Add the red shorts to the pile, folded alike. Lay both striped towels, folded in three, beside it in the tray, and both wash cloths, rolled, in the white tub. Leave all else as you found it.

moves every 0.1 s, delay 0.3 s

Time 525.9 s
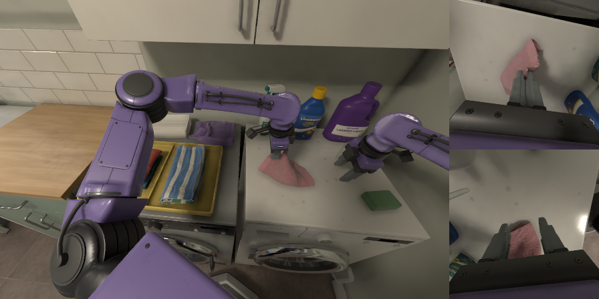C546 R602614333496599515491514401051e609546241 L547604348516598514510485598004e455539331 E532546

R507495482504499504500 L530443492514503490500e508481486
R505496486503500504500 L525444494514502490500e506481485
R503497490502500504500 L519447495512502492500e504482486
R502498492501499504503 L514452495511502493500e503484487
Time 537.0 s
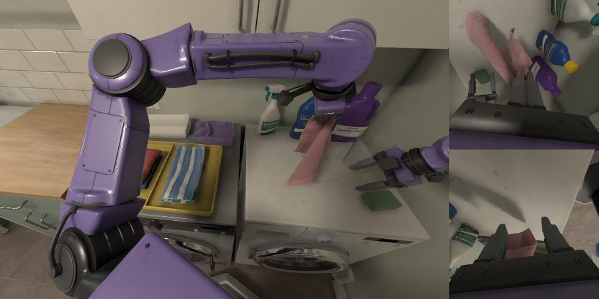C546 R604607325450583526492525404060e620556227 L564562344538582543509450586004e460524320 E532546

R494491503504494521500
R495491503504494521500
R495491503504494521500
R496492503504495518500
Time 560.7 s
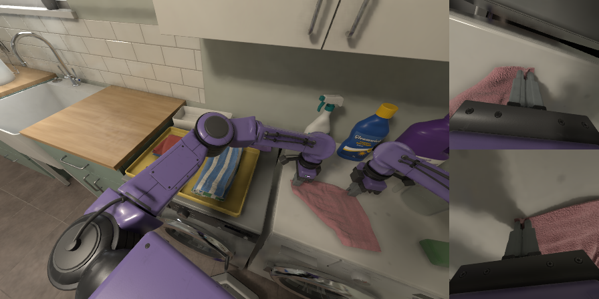C546 R621640328500600501480501402004e608560249 L571639340500600500524500597005e491563326 E532546

R500496500499501500500 L500497501
R500490499 L500491500500501500500e497498502
R499481498500502500500 L499481499
R498472495500502500500 L498472497
R496466493500503500500 L497466495500502500500
R496463490 L497463493
R495461488500503500500 L496460491499502500500
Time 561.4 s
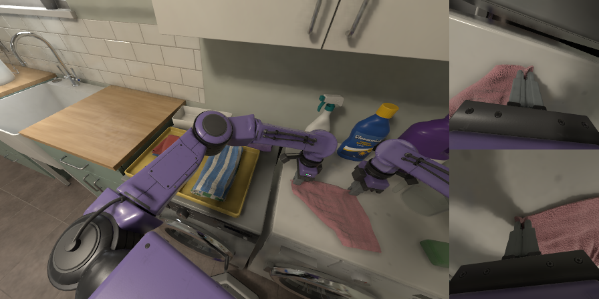C546 R620633327500600500478500402004e608557247 L571633339500600501525499597005e490561326 E532546

R494458485500503500500 L495458489499502500500e491477499
R492456481499503501500 L493456486500502500500e490477499
R490454477499503501500 L492454483500502501500e489476497
R490454475499503501500e504476472 L491454480500502501500e489475496
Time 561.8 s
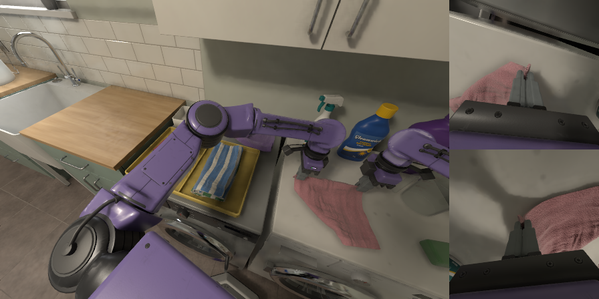C546 R619622324500600501475501403004e609548242 L570622336500600500526500596005e487553326 E532546

R489455473500503500500e504476470 L491456479500503501500
R489459473500503500500e503478470 L491459478
R489462472499503500500e501480471 L490462478500503500500
R489465472 L490465477
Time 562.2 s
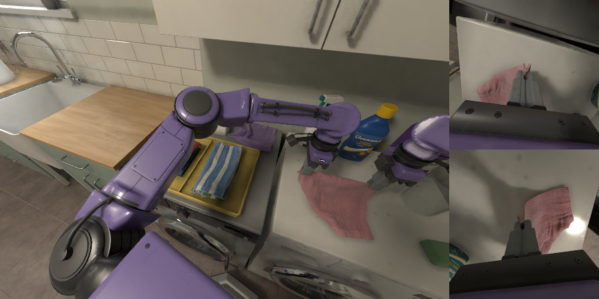C546 R616607316500600501472501404004e611540233 L567607330500600500529500596005e483545325 E532546

R489468472499502501500 L490468477499502500500
R489470472499502500500 L490471476499502500500
R489472471 L489472475
R488474470499502500500 L489474474500502501500
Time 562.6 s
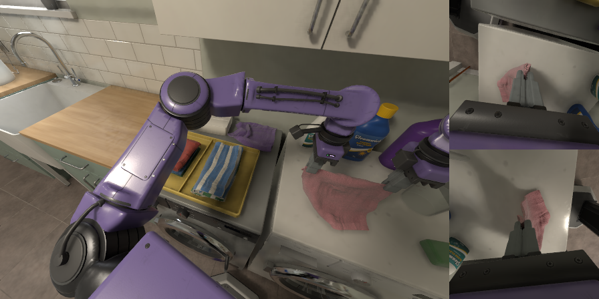C546 R612595307500600501469501405004e611533223 L564595323500600501531499595005e480538323 E532546

R488475469500503500500 L488475473500502501500
R487477468 L488477472500503501500e492486493
R487479469500502501500 L488480472
R489484472499502501500 L490484475500502500500
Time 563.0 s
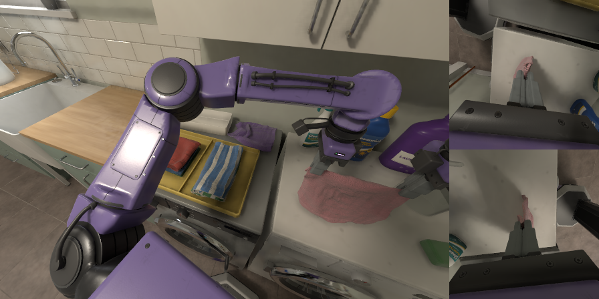C546 R609586297501600500467501406004e611529213 L560586315500600500533500595005e477531320 E532546

R491488478 L492488480
R494493486 L495493487
L498497494499501500500
L499499498
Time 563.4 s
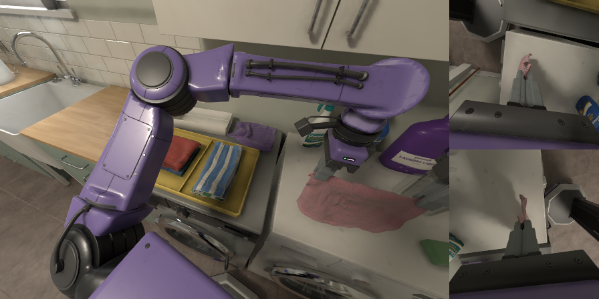C546 R605579287500600501465501406004e610527204 L557580306500600501535499594005e474527318 E532546

hold
hold
R500500500
hold
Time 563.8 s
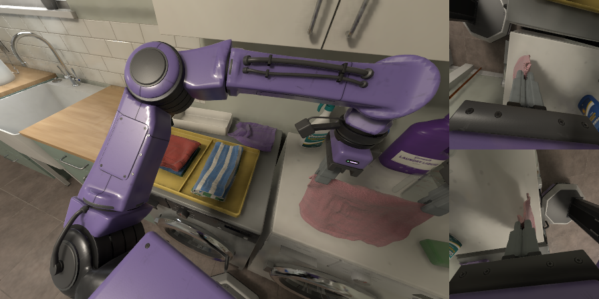C546 R604579286500600500465500406004e610526202 L556579304500600500535500594005e473526317 E532546

E493501
E471504
E439509
E406514
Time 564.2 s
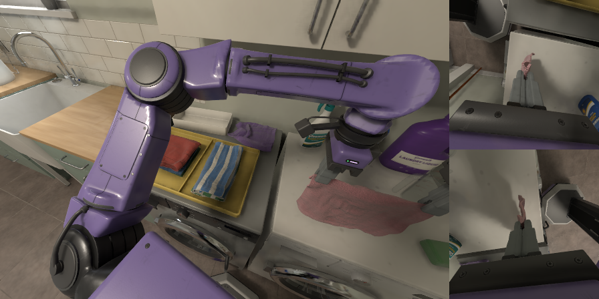C546 R603579288500600500466500406004e610526204 L555579305500600500534500594005e472526317 E531546

E385517
E381518
E397515
E429511
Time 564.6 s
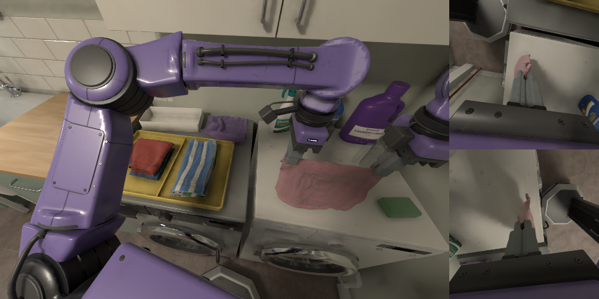C549 R581578317500600500496500400004e613525240 L530578319500600500504500600005e447525305 E514549

hold
hold
hold
hold
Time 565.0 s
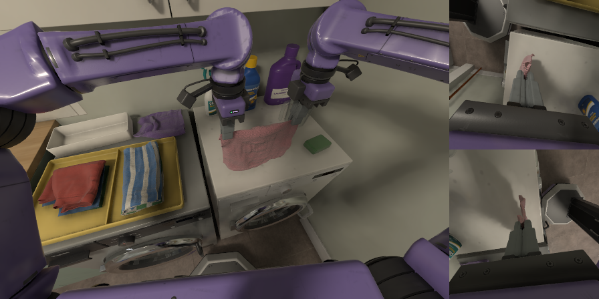C552 R544577342500600500532500405004e602524281 L496577325500600500468500595005e424524283 E493552

hold
hold
hold
hold
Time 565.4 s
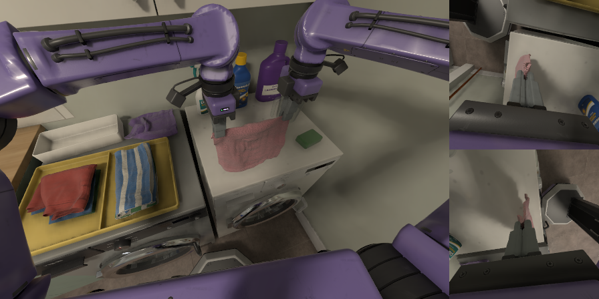C552 R543577342500600500533500406004e602524282 L495577325500600500467500594005e423524282 E492552

hold
hold
hold
hold
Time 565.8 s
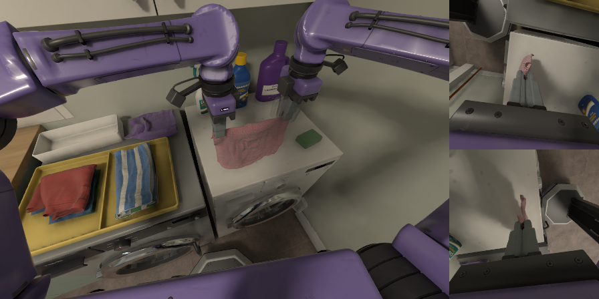C552 R543577342500600500533500406004e602524282 L495577325500600500467500594005e423524282 E492552

hold
hold
hold
hold
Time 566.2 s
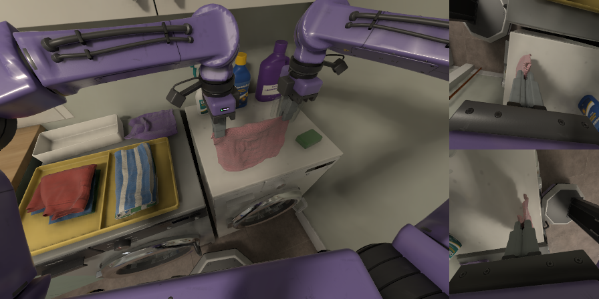C552 R543577342500600500533500406004e602524282 L495577325500600500467500594005e423524282 E492552

hold
hold
hold
hold
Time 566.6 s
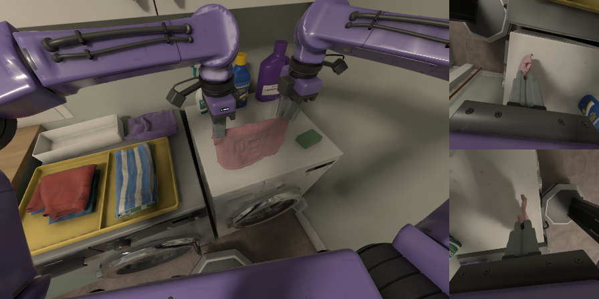C552 R543577342500600500533500406004e602524282 L495577325500600500467500594005e423524282 E492552

hold
hold
hold
hold
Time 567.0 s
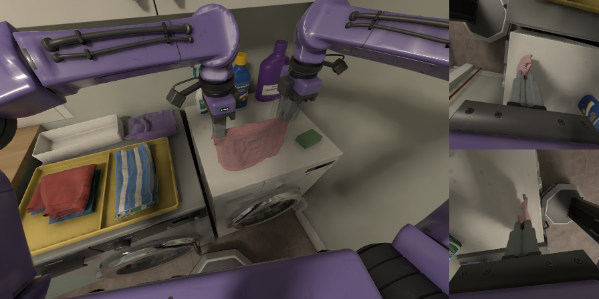C552 R543577342500600500533500406004e602524282 L495577325500600500467500594005e423524282 E492552

hold
hold
hold
hold
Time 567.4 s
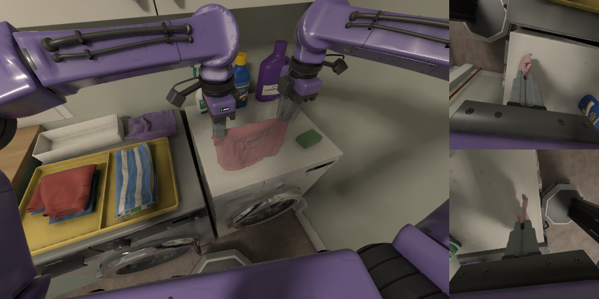C552 R543577342500600500533500406004e602524282 L495577325500600500467500594005e423524282 E492552

hold
hold
hold
hold
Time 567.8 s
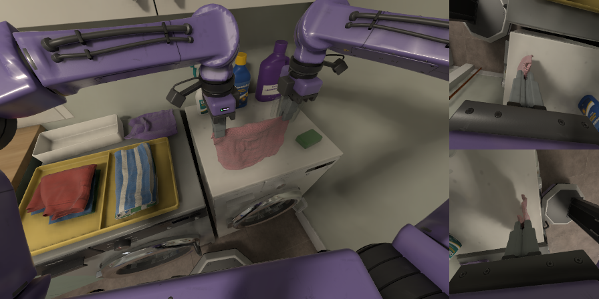C552 R543577342500600500533500406004e602524282 L495577325500600500467500594005e423524282 E492552

hold
hold
hold
hold
hold
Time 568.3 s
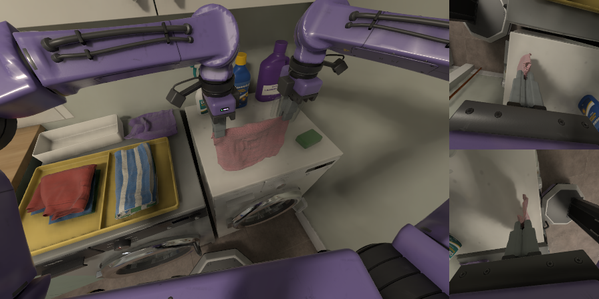C552 R543577342500600500533500406004e602524282 L495577325500600500467500594005e423524282 E492552

hold
hold
R502500493e506504498 L502500494
R505500486 L505500487
R508500477 L508500477
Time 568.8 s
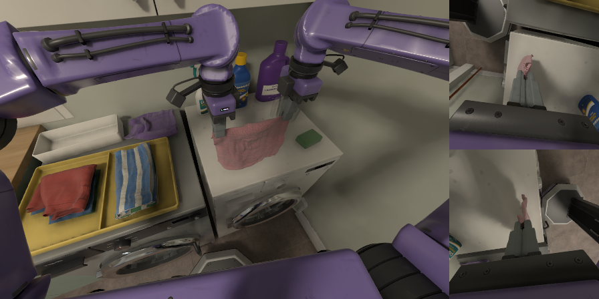C552 R543577342500600500533500406004e602524282 L495577325500600500467500594005e423524282 E492552

R510500471e521510485 L510500470
R511501468e524516486 L511501467e499493493
R511502467e525521488 L511502467e499494494
R511505468e525525489 L511505468e500495495
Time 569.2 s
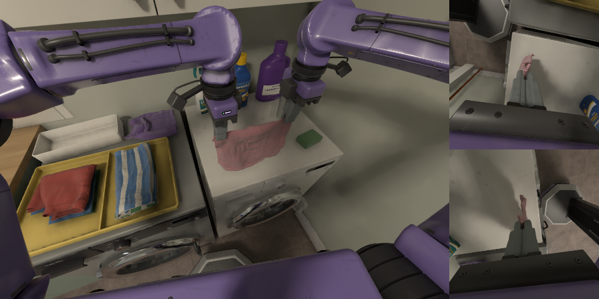C552 R545577338500600500533500406004e607526278 L497577321500600500467500594005e423522280 E492552

R511508468e524527489 L511507469e501494495
R511511470e522529491 L510511470e502495496
R509514473e519528493 L509514473e502497498
R507516481e514525497 L506516481e502500501
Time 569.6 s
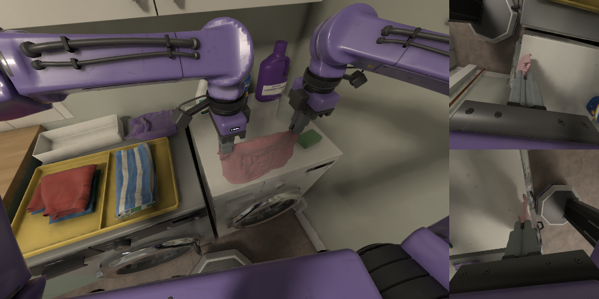C552 R549578327500600501533501406004e615534275 L500578310500600500467500594005e423520278 E492552

R504517489e509520500 L504517489e501503503
R501520497 L501519497e500506506
R499521501 L499521501
R498520504 L498520504
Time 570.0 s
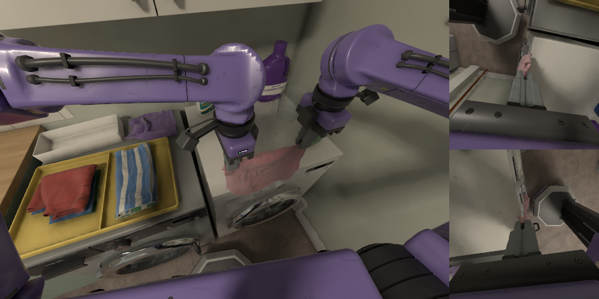C552 R552584319500600500533500406004e621543273 L503584302500600500467500594005e423520278 E492552

R497517507 L497517507
R496513512 L496513512
R494509518 L493510518
R491506526 L491507526
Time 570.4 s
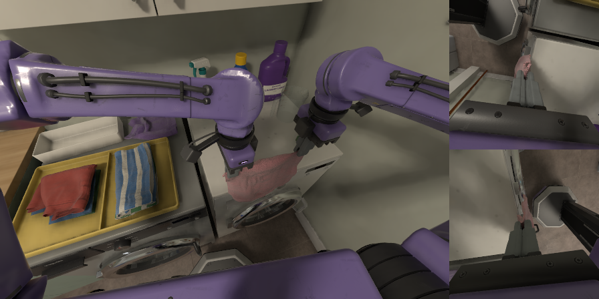C552 R551589319500600500533500406004e621546274 L503589302500600500467500594005e423522280 E492552

R488505532 L488505533e496512509
R486505538 L487505537e496514510
R486505540 L485505540e496515510
R486505541 L486506540e498514510
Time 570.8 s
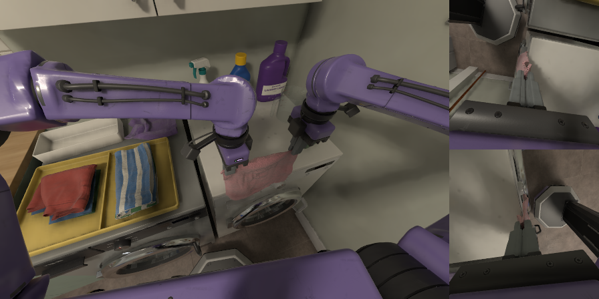C552 R549593327500600500533500406004e617543279 L500593310500600500467500594005e422525282 E492552

R486506539 L486506539e499514510
R487508536 L487508536e500514510
R488511534 L488512534e501515510
R488514533 L489515532e502515510
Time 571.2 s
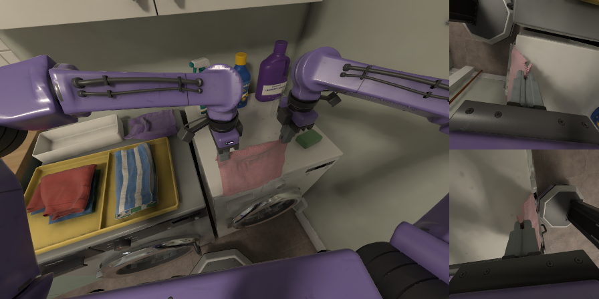C552 R544595340500600499533499406004e610539287 L496595323500600499467501594005e421530286 E492552

R489518532 L489518531e502517511
R489521532 L489521531e502518511
R489523531 L489523531e503519511
R489524531 L490524530e504520511
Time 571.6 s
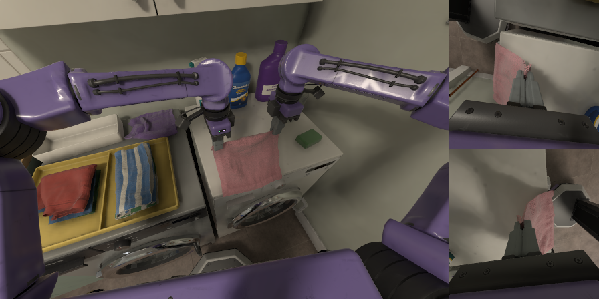C552 R541598350500600499533499406004e603540295 L492598333500600500467500594005e422535289 E492552

R489524530 L490524529e505519510
R490524529 L490524529e505520510
R490523528501501500500 L490524528e506520509
R490524528502501501500 L490524528502501501500e507520509
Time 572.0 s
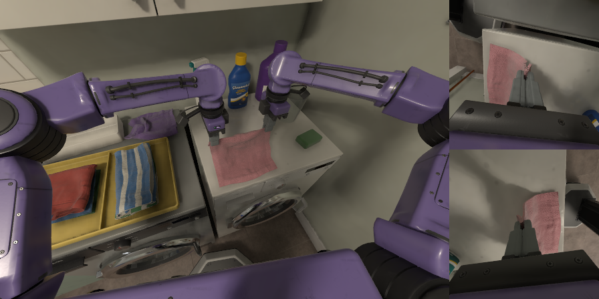C552 R537606360500600499533499406004e595543302 L489606343500600499467501594005e423541293 E492552

R490524529 L490525528e507521508
R490525528503500501500 L490525528503500501500
R491525528 L490525527
R491525527503500501500 L490525527503500501500
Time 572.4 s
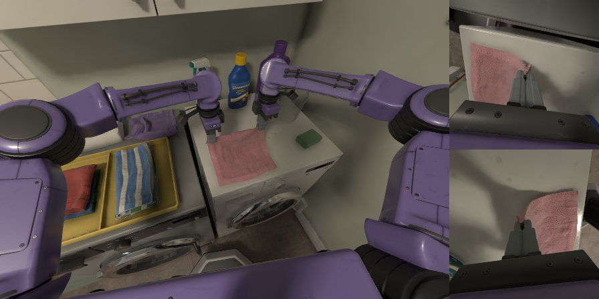C552 R534614369500600500533500406004e588547308 L485614352500600500467500594005e426548296 E492552

R491524526503501501500 L491524525
R491522524503501501500 L492523524503500501500
R492520522503501501500 L493520522
R493518520 L493518520503500501500
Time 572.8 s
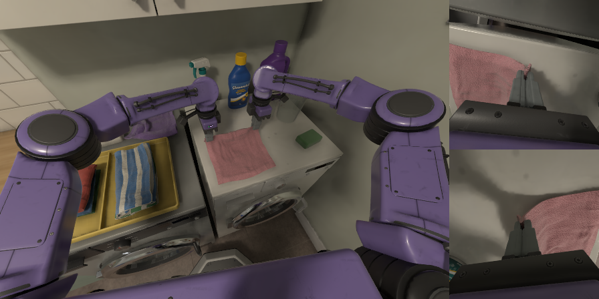C552 R531623379499600503533503406004e581553312 L482624363499600503467497594005e429555298 E492552

R493516519503500501500 L493516518503501500500
R494514517 L494514517503501501500
R495513516503500501500 L494513515503500501500
R496510513 L496510513
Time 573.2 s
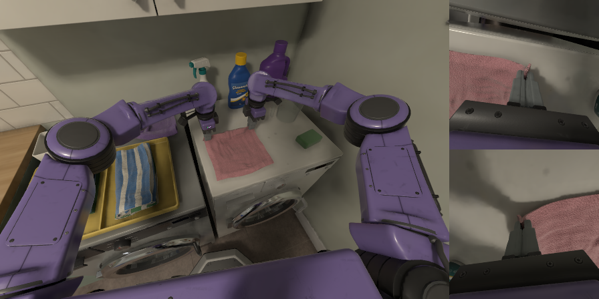C552 R528630386498600505533505406004e574558315 L480630370498600505467494594005e433560299 E492552

R497508509 L497508509502500500500
R498504505
R499502502502500500500 L499502502
hold
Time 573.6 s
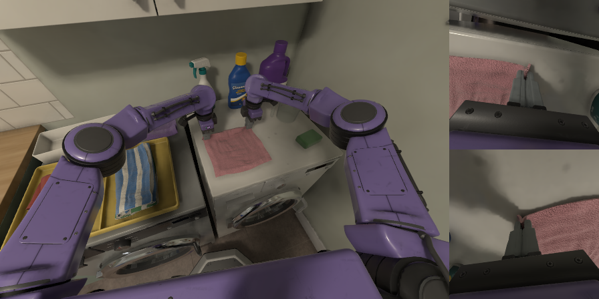C552 R527634391497600507533507406004e570561317 L478634374497600507467492594005e436564300 E492552

hold
hold
hold
R499499502500500500510 L500500501500500501510
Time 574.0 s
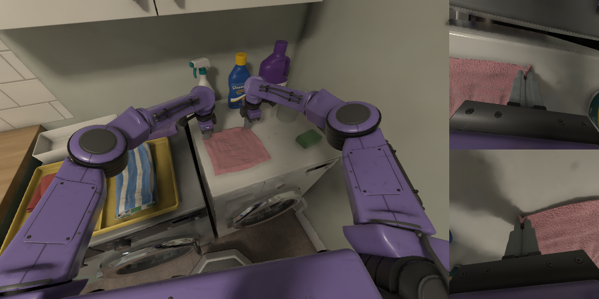C552 R526634392497600508533509406004e570561317 L478634375497600508467492594005e436564300 E492552

R499498503500500500523 L499498502500500500523
R499495502499500500500 L499495502
R499490501499500500507 L499490502500500500507
R500482498499500500500 L500481499499500500500e498495499
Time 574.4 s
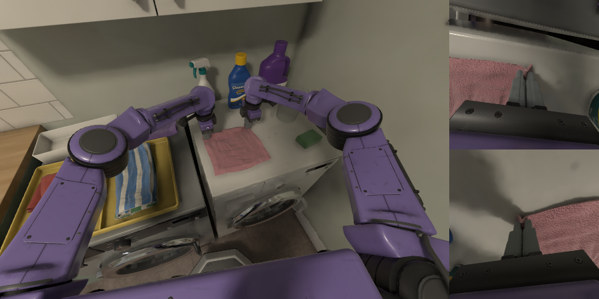C552 R526634392497600509533509406027e569561317 L478634375497600508467491594028e436564300 E492552

R502475494499500500506 L502474495498500500506
R506472483498500499500 L505472484498500499500
R509473472498500499505e529479490 L510474472498500499505
R514477459497500499500 L514478458498500499500
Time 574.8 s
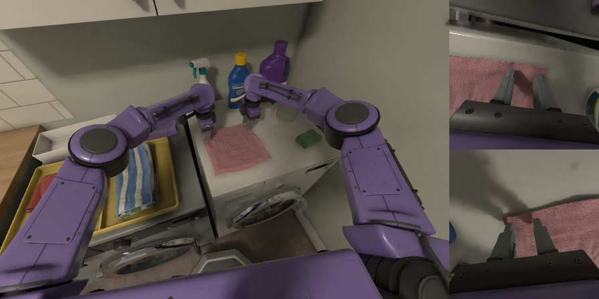C552 R526630392497600507533508406040e570559316 L478629375497600507467493594041e436563300 E492552

R517481450497500499504 L517481450498500499504
R519488448 L518487448497500499500
R518495450497500499500 L517494450e483482493
R517503455 L516502454497500499500
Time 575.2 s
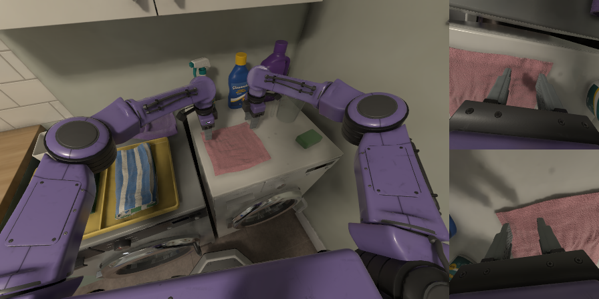C552 R530621381498600505533505406049e581552312 L482621364498600505467494594050e429554298 E492552

R515509459497499499505e531499483 L514509457497500499505
R515516461497499499500e529504484 L514516459
R515520464 L513521461497500500500
R513522469498499500500 L512522467
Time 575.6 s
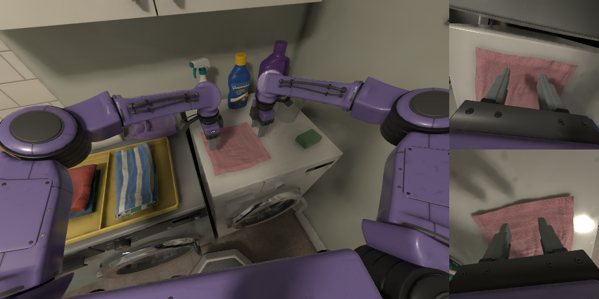C552 R535621367499600504533504406054e593548305 L486620350499600503467496594055e423548296 E492552

R510520476498499500500 L509520475498500500500
R506514486 L505514485
hold
L501502497
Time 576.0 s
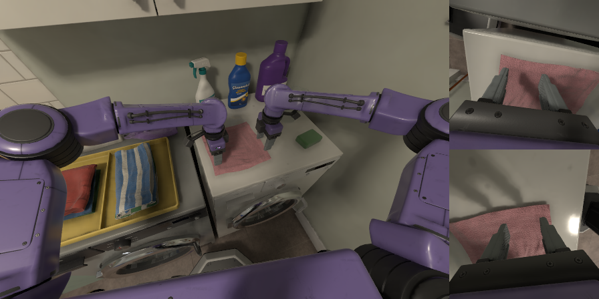C552 R540627356500600501534501406054e601550301 L491627338499600501467499594055e423548295 E492552

hold
R500500499
hold
R499501499 L500502500
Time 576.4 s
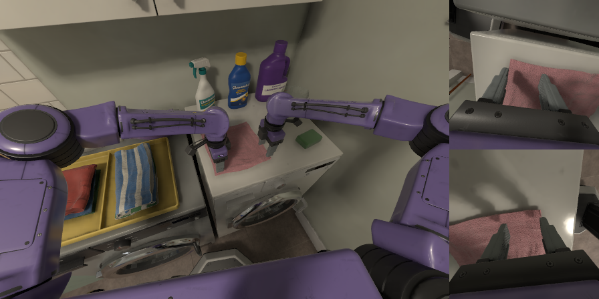C552 R541629353500600500535500406054e602550301 L492629335499600500467500594055e423548295 E492552

R499504500 L500505500
R499508499 L500509500
R500513499 L500512500500501500500e499510503
R500516499500499500500 L500515500
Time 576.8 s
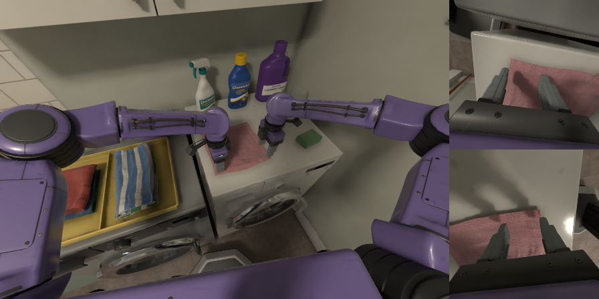C552 R541630353500600500535500406054e602550301 L492630335499600500467500594055e423548295 E492552

R499517499 L500516500
R498515499500499500500 L501516500500501499500
R499513499 L501513500
R500509499500499500500 L500509500
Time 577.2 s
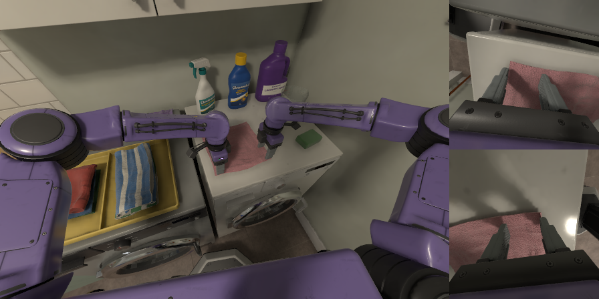C552 R541635353500600500535500406054e601552302 L492634335499600500468500595055e423552296 E492552

L500505500
hold
hold
R500502500500500500494 L500503500500500501494
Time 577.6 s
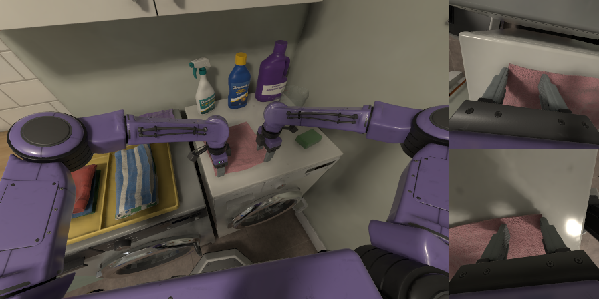C552 R540638353500600500536500407054e601553303 L492638335500600500468500595055e423553297 E492552

hold
hold
L500502500499500500500
R500502500499500500494 L500502500499500500494
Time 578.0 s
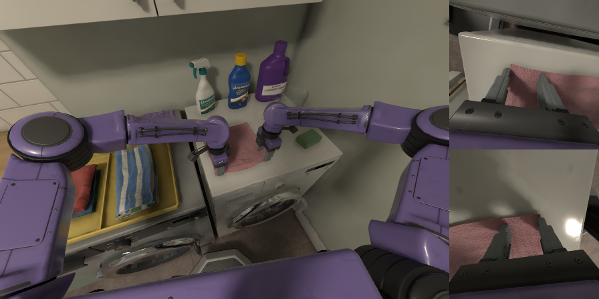C552 R540638353500600501536501407048e601553303 L492638335500600501469499595049e424553297 E492552

hold
hold
hold
R501502500500500500494 L500503500500500500494
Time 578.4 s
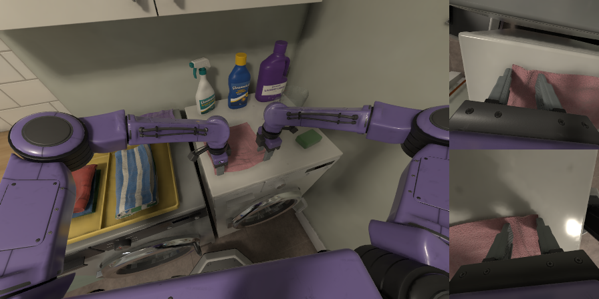C552 R540638353500600500536500407043e601553303 L492638335500600500469499595043e424553297 E492552

hold
R501502500500500500494 L499503500499500500493
L499502500499500500500
R500502500500500500493 L499502500499500500494
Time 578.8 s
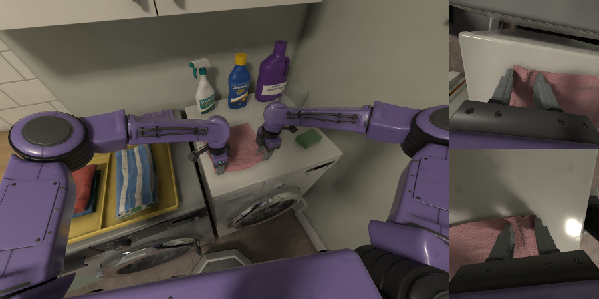C552 R540638353500600500536501407037e601553303 L492638335500600501469499595037e424553297 E492552

hold
R500502500499500500494 L500503500500500500494
L500502500
R501501501499500499493 L500502500500500500493
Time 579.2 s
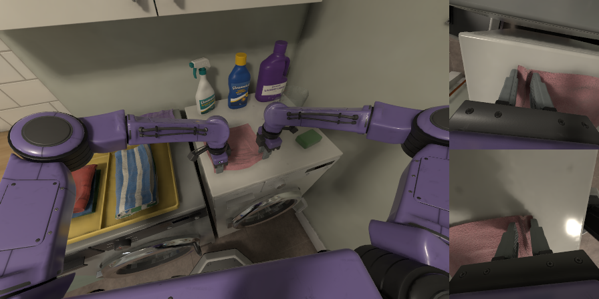C552 R540638353500600501536501407024e601553303 L492638335500600500469500595025e424553297 E492552

hold
hold
R500501500500500500500
R500501500500500500496e503504499 L500502500499500500495
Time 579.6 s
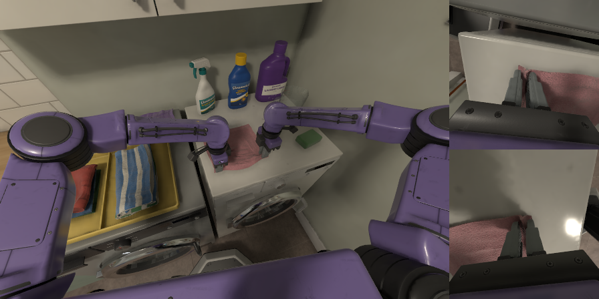C552 R540638353500600500536500407013e601553303 L492638335500600501469499595013e424553297 E492552

hold
hold
hold
hold
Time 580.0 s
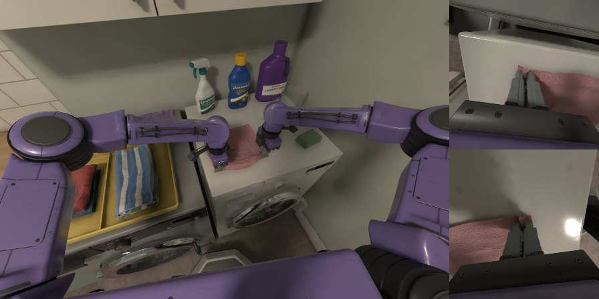C552 R540638353500600500536500407009e601554303 L492638335500600500469500595008e424553297 E492552

R501502500500500500495
hold
hold
hold
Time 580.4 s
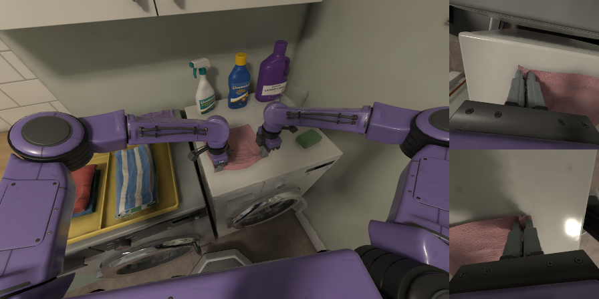C552 R540638353500600500536500407005e601554303 L492637335500600500469500595008e424553297 E492552

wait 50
R500497500 L499498500
R501492500500501500500 L499493499
R501485499 L500485498500499500500
R502478497500502500500 L500478497500499500495
R502473494500502500500 L501472495e496486495
